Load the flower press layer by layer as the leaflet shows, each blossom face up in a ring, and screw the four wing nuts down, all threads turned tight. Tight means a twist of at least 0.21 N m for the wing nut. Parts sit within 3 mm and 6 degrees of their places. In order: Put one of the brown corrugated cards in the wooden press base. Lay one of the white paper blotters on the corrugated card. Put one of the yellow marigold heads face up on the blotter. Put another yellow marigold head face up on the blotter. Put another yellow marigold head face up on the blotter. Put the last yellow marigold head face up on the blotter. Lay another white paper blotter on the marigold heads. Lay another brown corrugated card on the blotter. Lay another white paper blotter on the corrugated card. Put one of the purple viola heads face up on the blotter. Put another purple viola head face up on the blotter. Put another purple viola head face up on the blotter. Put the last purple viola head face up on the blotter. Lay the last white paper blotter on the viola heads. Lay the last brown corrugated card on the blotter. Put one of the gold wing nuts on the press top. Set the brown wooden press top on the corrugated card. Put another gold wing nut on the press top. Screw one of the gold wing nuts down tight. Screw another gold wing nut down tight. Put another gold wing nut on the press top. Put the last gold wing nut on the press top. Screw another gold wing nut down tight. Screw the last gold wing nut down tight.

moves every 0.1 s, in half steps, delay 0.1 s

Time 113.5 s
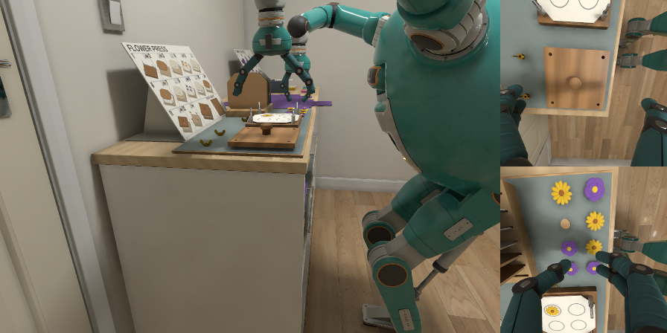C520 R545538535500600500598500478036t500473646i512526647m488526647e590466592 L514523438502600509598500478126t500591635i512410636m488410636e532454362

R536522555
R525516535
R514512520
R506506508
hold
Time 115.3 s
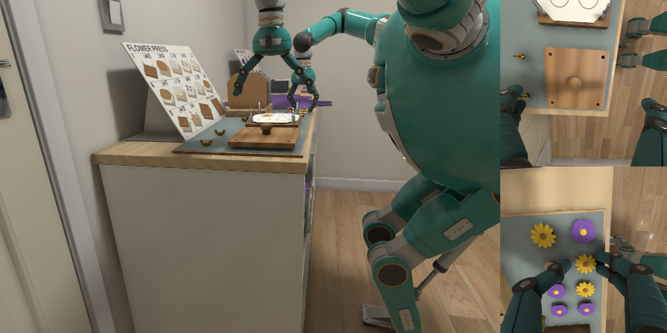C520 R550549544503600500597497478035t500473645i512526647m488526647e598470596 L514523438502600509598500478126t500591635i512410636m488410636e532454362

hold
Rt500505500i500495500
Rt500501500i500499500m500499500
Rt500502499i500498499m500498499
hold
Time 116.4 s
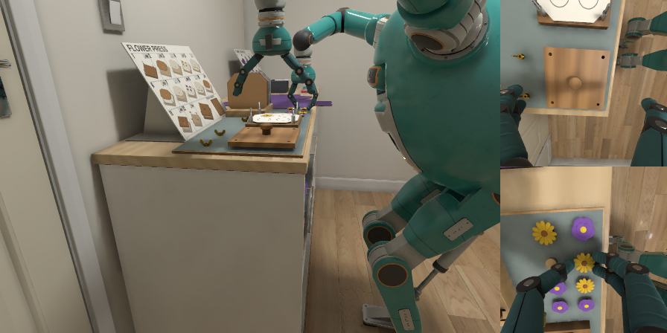C520 R549546542503600499597497477025t500478645i512521646m488520646e595469595 L514523438502600508598500478126t500591635i512410636m488410636e532454362

R452460426
R444462412
R439466405
R438468403
R435474403e411484422
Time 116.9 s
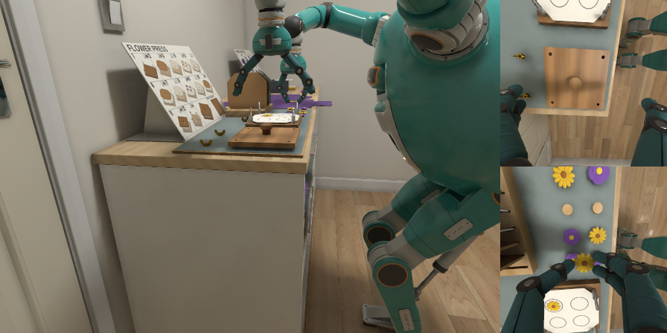C520 R535536520503600500597497478025t500478645i512521646m488520646e570464580 L514523438502600508598500478126t500591635i512410636m488410636e532454362

R432482403500498503500e417486414
R431490405e424496412
R431500408e431506410
R438514417e444514420
R450526431e457520433
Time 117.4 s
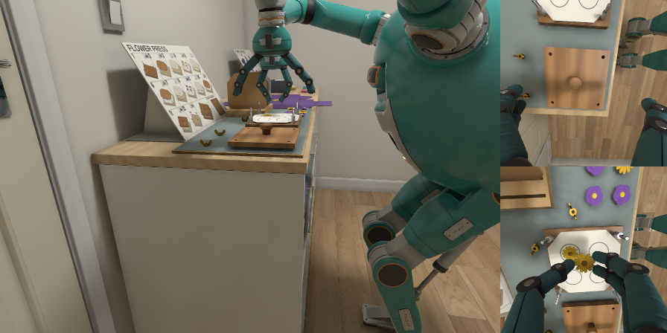C520 R517533494503600500598497479025t500478645i512521646m488520646e549464556 L514523438502600508598500478126t500591635i512410636m488410636e532453362

R467540457e470526454
R481546476e480526472
R490534490
R497518497
R500510500
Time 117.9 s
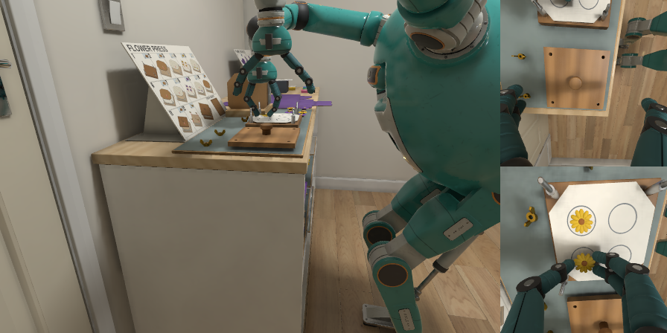C520 R510542485503600500598497478025t500478645i512521646m488520646e544469549 L514523438502600508598500478126t500591635i512410636m488410636e532453362

hold
R501500501
hold
hold
hold
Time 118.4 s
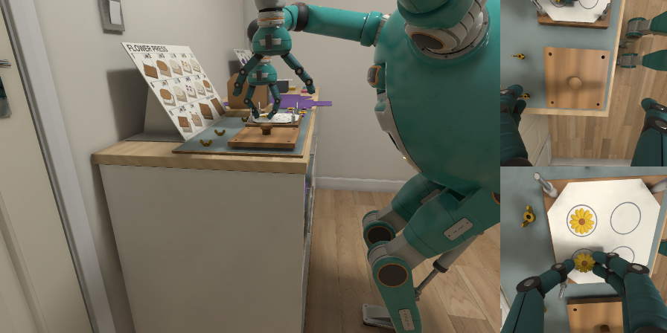C520 R510543485502600499598498479025t500478646i512521646m488520646e544470549 L514523438502600508598500478126t500591635i512410636m488410636e532453362

Rt500501500i500499500m500499500
Rt500501500i500499500m500499500
Rt500498500i500502500m500502500
Rt500497500i500503500m500503500
Rt500496500i500505500m500505500
Rt500496500
hold
Rt500499500
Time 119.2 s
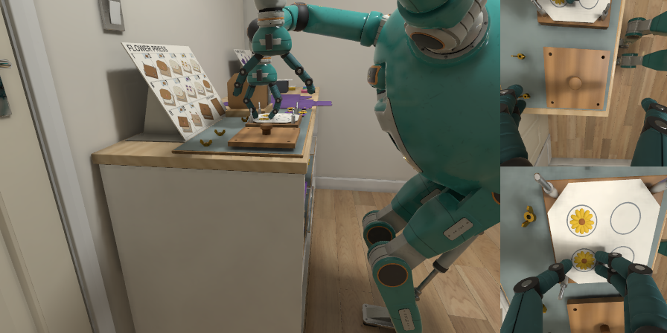C520 R510543485502600499598498478035t500473646i512525647m488525646e544470549 L514523438502600508598500478126t500591635i512410636m488410636e532453362

R501492501
R503478506
R510466518
R525456535
R540458556
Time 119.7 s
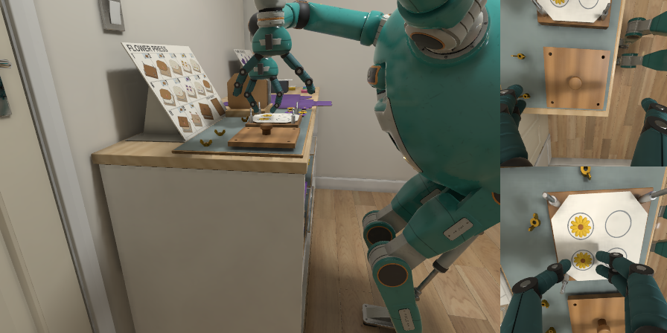C520 R513536489502600499598498479036t500473646i512526647m488526646e547466554 L514523438502600509598500478126t500591635i512410636m488410636e532453362

R556472571501500501500e553472574
R563486584e563478581
R564496592501502501500e573492588
R557506600e579502585
R545514605500500500500e585510579
